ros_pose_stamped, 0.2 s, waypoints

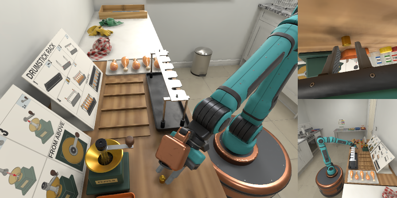R 671 205 891, 69 23 -68, -32 95 0, 32. Camera 798 410 1394, -25 -71 -65, -95 33 1
pose: {position: {x: 0.6710, y: 0.2047, z: 0.8912}, orientation: {x: -0.149, y: 0.905, z: 0.063, w: 0.393}}
gripper: {position: 0.0322}

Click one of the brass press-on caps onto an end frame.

pose: {position: {x: 0.6782, y: 0.2064, z: 0.8786}, orientation: {x: -0.149, y: 0.903, z: 0.065, w: 0.399}}
